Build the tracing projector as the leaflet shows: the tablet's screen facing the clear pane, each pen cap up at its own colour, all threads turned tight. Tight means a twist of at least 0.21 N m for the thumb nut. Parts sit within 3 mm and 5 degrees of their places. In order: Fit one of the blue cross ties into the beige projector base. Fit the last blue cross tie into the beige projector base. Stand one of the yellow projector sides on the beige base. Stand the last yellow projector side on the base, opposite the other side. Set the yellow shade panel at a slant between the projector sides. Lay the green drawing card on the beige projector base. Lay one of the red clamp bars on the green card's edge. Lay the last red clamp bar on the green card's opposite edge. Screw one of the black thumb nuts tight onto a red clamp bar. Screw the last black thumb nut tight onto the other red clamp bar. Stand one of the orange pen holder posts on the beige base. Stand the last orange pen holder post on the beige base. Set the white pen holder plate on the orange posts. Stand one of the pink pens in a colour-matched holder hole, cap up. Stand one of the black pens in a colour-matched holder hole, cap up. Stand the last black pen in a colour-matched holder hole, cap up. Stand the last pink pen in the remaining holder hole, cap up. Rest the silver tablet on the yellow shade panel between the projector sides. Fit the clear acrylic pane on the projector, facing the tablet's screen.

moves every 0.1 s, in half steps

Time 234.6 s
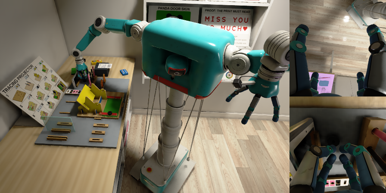C540 R384701549506600494568491428013t500487623i513500623m500513623r487500623e435598555 L593600358501600501422500562126t500573623i573500623m500427623r427500623e662561372

R504538498
R502524498
R502512500
hold
hold
hold
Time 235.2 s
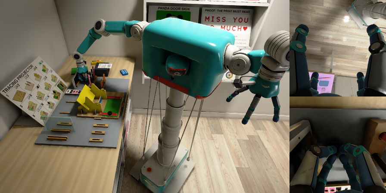C540 R384705549505600495568492427011t500488622i513500623m500513623r487500623e434602553 L593600357501600501422500562126t500573623i573500623m500427623r427500623e662561372

R508502497
R514500498t500497502
R518500498
R518500500
Rt500498501
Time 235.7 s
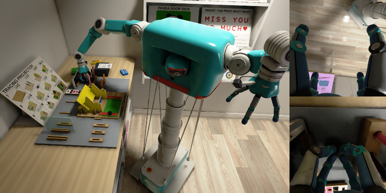C540 R386705548505600495569492428013t500487623i513500623m500513623r487500623e435600554 L593600357501600501422500562126t500573623i573500623m500427623r427500623e662561372

R506500501
R504488500
R504478500
R500480500t500500499
Rt500501499
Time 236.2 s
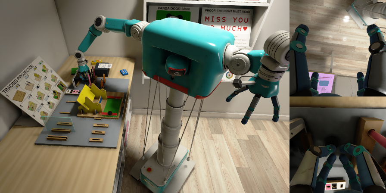C540 R387702548506600494568492428014t500486624i513500623m500513623r487500623e435597555 L593600357501600501422500562126t500573623i573500623m500427623r427500623e662561372

hold
hold
R500470502t500491500i509500500m500509500r491500500
R498446504502500502500t500489500i511500500m500511500r489500500
R497442508507500507500t500491500
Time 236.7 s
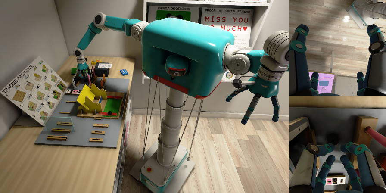C540 R387696549505600495568493427025t500480623i518500623m500519623r481500623e435592556 L593600358501600501422500562126t500573623i573500623m500427623r427500623e662561372

R497456508511502511500
R491478511507502509500
R487500510
R489506507500500500500
R496502503
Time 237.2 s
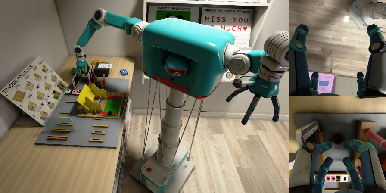C540 R384692551500600500568500427034t500476623i524500623m500524623r476500623e435587556 L593600358501600501422500562126t500573623i573500623m500427623r427500623e662561372

hold
hold
R504510500498500500500
R506524501
R504540500498500502500
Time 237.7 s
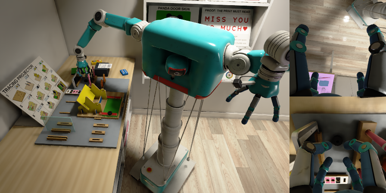C540 R385695551500600499568499427034t500476623i524500623m500524623r476500623e435589556 L593600357501600501422500562126t500573623i573500623m500427623r427500623e662561372

R500548500
R500548500
R500542500
R500530500500500500500
R502520500
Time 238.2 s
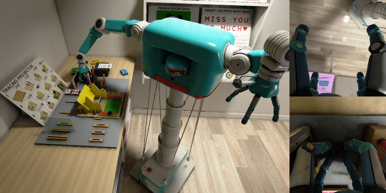C540 R385706551499600498568499427034t500476623i524500623m500524623r476500623e435601555 L593600357501600501422500562126t500573623i573500623m500427623r427500623e662561372

R500510500
hold
hold
R502498500
hold
Rt500504500i496500500m500496500r504500500
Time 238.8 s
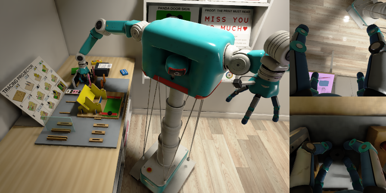C540 R385708551499600498568499427034t500476623i524500623m500524623r476500623e435602555 L593600357501600501422500562126t500573623i573500623m500427623r427500623e662561372

Rt500505500r505500500
Ri495500500m500496500
Rt500505500i495500500m500495500r505500500
Rt500505500i495500500m500495500r505500500
Rt500503500i495500500m500498500r505500500
Rt500505497i492500496m500492496r508500496
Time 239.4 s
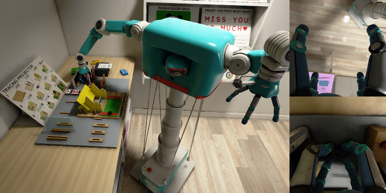C540 R385708551499600498568499427024t500482624i519500624m500520624r481500624e435602555 L593600357501600501422500562126t500573623i573500623m500427623r427500623e662561372

Rt500511494i484500491m500483491r517500491
Rt500516491i477500486m500477486r523500486
Rt500515492i478500488m500478488r522500487
Ri479500488
Rm500479489r521500488
hold
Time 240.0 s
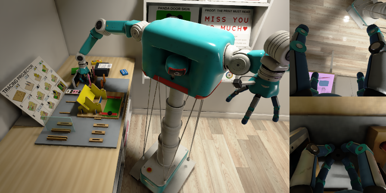C540 R385708551499600498568499427021t500483623i517500622m500518622r483500623e435602555 L593600357501600501422500562126t500573623i573500623m500427623r427500623e662561372

R500492500
R500464500e496464502
R500430502500498500500e494432503
R504398500500490500500
R512384499500480500500
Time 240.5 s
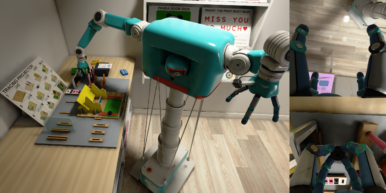C540 R385692551499600498572500430021t500483623i517500622m500518622r483500623e435588556 L593600357501600501422500562126t500573623i573500623m500427623r427500623e662561372

R523382497500460500500
R533392492500442498500
R546414483500438498500
R555438474500438500500
R567462464500436500500e526436487
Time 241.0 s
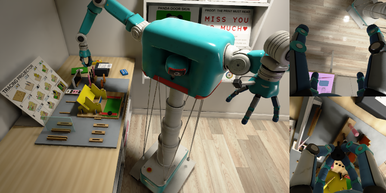C540 R397669547499600500597501476021t500483623i517500622m500518622r483500623e439559550 L593600357501600501422500562126t500573623i573500623m500427623r427500623e662561373

R574478453498432498500e525454497
R577494445498430498500e517470496
R575508445500430500500e505480489
R570516440500430500500e496492483
R568520438500430498500
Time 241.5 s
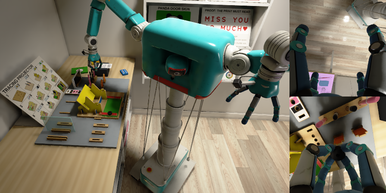C540 R417670532499600500592501540021t500483623i517500622m500518622r483500623e443550547 L593600357501600501422500562126t500573623i573500623m500427623r427500623e662561372

R568526438500430498500
R570530436498428500500
R568534434498430500500
R567538431500428500500
R565542427500430502500
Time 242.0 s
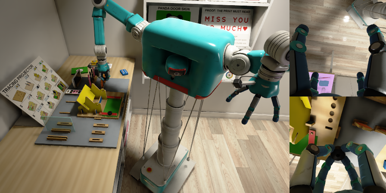C540 R436680514500600500547500588021t500483623i517500622m500518622r483500623e438561550 L593600357501600501422500562126t500573623i573500623m500427623r427500623e662561373

R566548421500432502500
R566554421500446502500
R561556427500464500500
R547554445500482500500
R528546465
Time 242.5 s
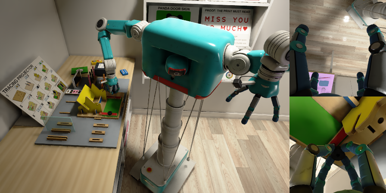C540 R451694495500600500513500599021t500483623i517500622m500518622r483500623e436602557 L593600357501600501422500562126t500573623i573500623m500427623r427500623e662561372

R514526486
R506508497
hold
hold
R502502502
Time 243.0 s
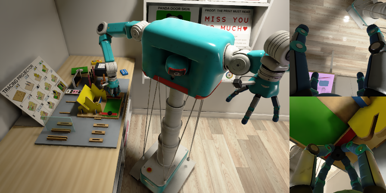C540 R452697494500600500513500599021t500483623i517500622m500518622r483500623e437608556 L593600357501600501422500562126t500573623i573500623m500427623r427500623e662561372

R504508502
R504512502
R502510502
R502506500
R502502500
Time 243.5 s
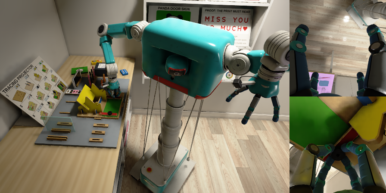C540 R452700494500600500513500599021t500483623i517500622m500518622r483500623e438610556 L593600357501600501422500562126t500573623i573500623m500427623r427500623e662561373

R500504500
R500506502
hold
hold
R500500500500524500500
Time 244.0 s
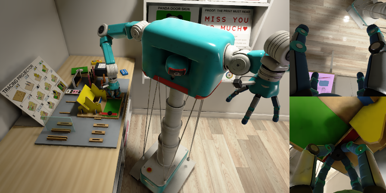C540 R452701494500600500515500599021t500483622i517500622m500518622r483500623e438611556 L593600357501600501422500562126t500573623i573500623m500427623r427500623e662561373

R500500500500550500500
R500500502500580500500
R500500502500604500500e530530522
R500500500500616500500
R500500502500620500500
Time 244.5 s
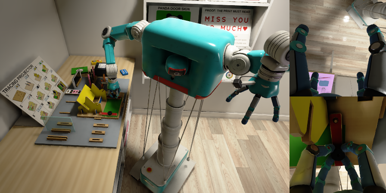C540 R452701494500600500584500554021t500483622i517500622m500518622r483500623e444616560 L593600358501600501422500562126t500573623i573500623m500427623r427500623e662561373

R500500502500620502500
R500500500500618502500e550548520
R500500500500618500500
R500500502500620500500
R500500500500620502500e563556510
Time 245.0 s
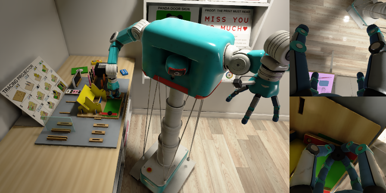C540 R452701494500600500587500450021t500483622i517500622m500518622r483500622e456627565 L593600358501600501422500562126t500573623i573500623m500427623r427500623e662561372

R500500500500618502500
R500500502500618500500
R500500500500620500500e573560493
R500500500500620500500
R500500502500620502500
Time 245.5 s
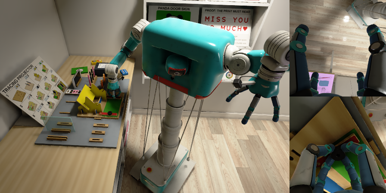C540 R452701494500600499497499400021t500483622i517500622m500518622r483500622e474642564 L593600358501600501422500562126t500573623i573500623m500427623r427500623e662561372

R500500502502618502500
R500500502502620500500e581558459
R500500502500620500500
R500500502500618502500
R500500502502618502500
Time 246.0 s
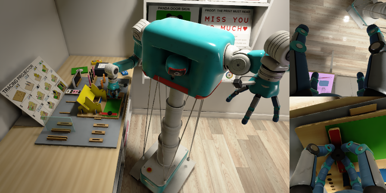C540 R453701494500600500410500456021t500483622i517500622m500518622r483500622e495656553 L593600357501600501422500562126t500573623i573500623m500427623r427500623e662561372

R500500504502618502500
R500500504500618502500
R500498504500618500500
R500498504502618500500
R500500504502610500500
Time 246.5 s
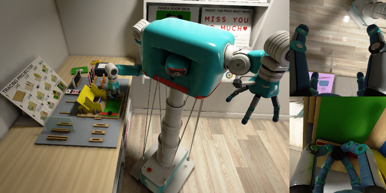C540 R452701494500600499419501559021t500483623i518500622m500518622r483500622e512665533 L593600357501600501422500562126t500573623i573500623m500427623r427500623e662561372

R502500504502568502500m501480489
R502500504502526500500
hold
hold
R502498504501494508500t500511494i484500492m501485493r516500492
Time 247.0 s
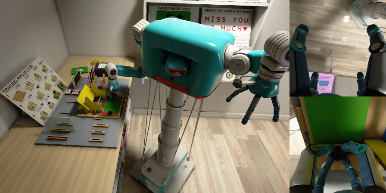C540 R452701494500600500433500574021t500483623i518500622m500518622r483500622e515666526 L593600357501600501422500562126t500573623i573500623m500427623r427500623e662561372

R502498504501484512500t500504498i494500498m500495498r506500498
R502498504503450510500t500499500i501500500m500501500r499500500
R500498504505414509500t500498500i502500500m500502500r498500500
R500498502507396505500t500497500i503500500m500503500r497500500
R500498502508390501500t500497500m500503500r496500500
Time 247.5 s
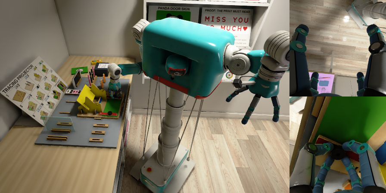C540 R452701494491600500402491520027t500479623i522500623m500521623r480500623e513662539 L593600358501600501422500562126t500573623i573500623m500427623r427500623e662561372

R500498500508390497500i502500500r497500500
R500498500508392497500e425466574
R500498498508394499500t500499500r499500500
R500498500508394499500t500499500m500501500r499500500
R500498500506396497500t500498500i501500500r498500500
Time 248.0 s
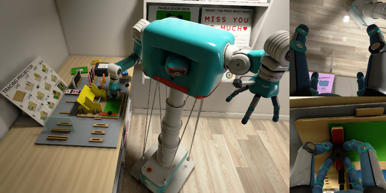C540 R452701494491600500430494429032t500477623i523500623m500523623r478500623e493653557 L593600358501600501422500562126t500573623i573500623m500427623r427500623e662561372

R500498500508396497500m500501500
R500498498508394499500
R500498498508394499500m500501500
R500498500508394499500
R500496500508396499500e430450510
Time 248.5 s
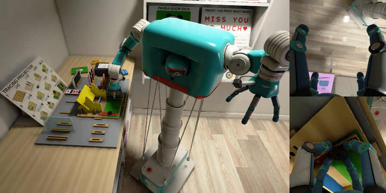C540 R452701494491600500521502402034t500476623i523500623m500524623r476500623e471640565 L593600358501600501422500562126t500573623i573500623m500427623r427500623e662561372

R500496500508396499500i501500500
R500498500508396497500
R500498500506396497500
R500498500507394495500e441450487
R500498500505394491500
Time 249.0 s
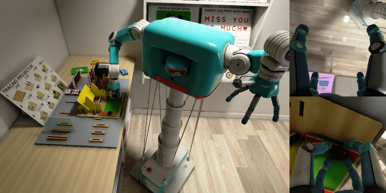C540 R453701494494600500593505463034t500476623i524500623m500524623r476500623e454626564 L593600357501600501422500562126t500573623i573500623m500427623r427500623e662561372

R498498500503402488500
R498498500503438492500
hold
hold
hold
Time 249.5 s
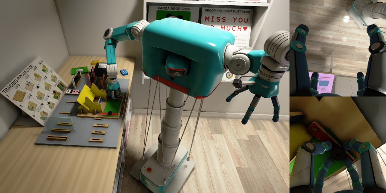C540 R452701494499600500600501499034t500476623i524500623m500524623r476500623e446619561 L593600358501600501422500562126t500573623i573500623m500427623r427500623e662561372

R500498500498510500500t500504500i495500500m500496500r504500500
R500500500498524500500
R500500500500558500500t500504500i495500500m500496500r504500500e529530512
R502498502500590500500t500504500i495500500m500495500r504500500
R502498502498606502500t500504500i499500500m500495500r504500500
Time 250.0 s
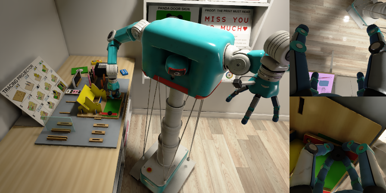C540 R452701495499600500587501451025t500481623i520500624m500520623r480500623e452624563 L593600358501600501422500562126t500573623i573500623m500427623r427500623e662561372

R500498500498608502500t500505500m500495500r504500500
R500498500498608500500t500503499i494500498m500496498r504500498e559550509
R500498500498608500500t500508495i485500493m500487493r512500494
R500500500500608500500t500514492i477500488m500479488r519500489
R500498500500608502500t500516491i476500487m500478487r521500488
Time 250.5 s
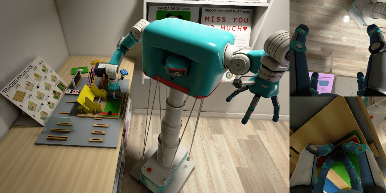C540 R452701494499600500506500400021t500482622i518500623m500518623r483500622e467637565 L593600358501600501422500562126t500573623i573500623m500427623r427500623e662561372

R500496500498608502500t500515492i477500487e572554487
R500496500498608502500
R500496502498608502500m500479488
R500496502500608502500
R500496502500608500500
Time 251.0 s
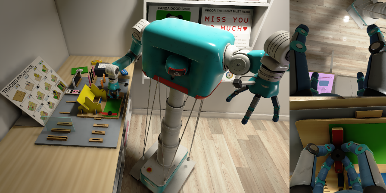C540 R452701494499600500419499442021t500483622i518500623m500518623r483500622e487651559 L593600357501600501422500562126t500573623i573500623m500427623r427500623e662561373

R500496502498606500500
R500496502498608502500
R500496502500608502500
R500496502500608502500
R500496502500608502500
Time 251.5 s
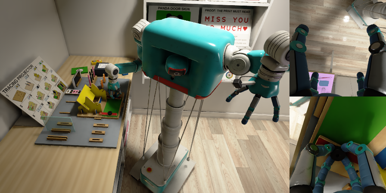C540 R452701494499600499407499537021t500483622i518500623m500517622r483500622e505661545 L593600357501600501422500562126t500573623i573500623m500427623r427500623e662561373

R500496502500606502500
R502496502500600502500
R502496502500564500500
R502496502500522500500
hold
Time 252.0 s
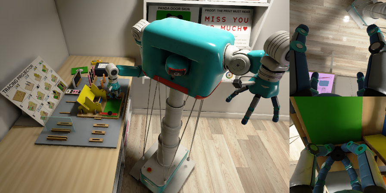C540 R452701494499600500444500583021t500483622i518500623m500517622r483500622e515665530 L593600357501600501422500562126t500573623i573500623m500427623r427500623e662561372

hold
R502494502501494506500t500511494i483500491m500484491r515500492
R502490502501484510500t500504499i494500498m500494498r505500498
R502490502503446510500t500499500i501500500m500501500r499500500
R500492500505408507500t500498500i502500500m500502500r498500500
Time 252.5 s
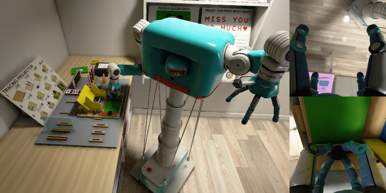C540 R452701494493600500425494566024t500481623i520500624m500519623r482500623e515664534 L593600357501600501422500562126t500573623i573500623m500427623r427500623e662561372

R500494500508390503500t500497499i502500499m500503499r497500500
R500496498508386501500t500497499i503500499m500503499r497500499
R500498498508386499500m500503500r498500500e424464578
R500498498508388497500i503500500r498500500
R500498500508388497500t500499501m500502501r498500501
